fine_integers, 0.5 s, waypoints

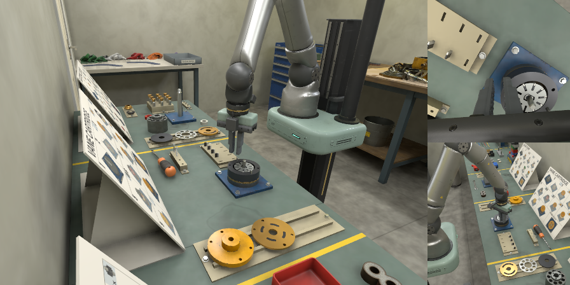R 424 155 79, 0 0 -100, -58 81 0, 13. Base. Camera 816 794 447, -40 -81 -42, -90 43 2
42351,15506,7950,9647,-29886,-71,1272,0,0,0

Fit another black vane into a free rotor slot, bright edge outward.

44027,7178,5984,513,-31414,15,1272,3,-4,1
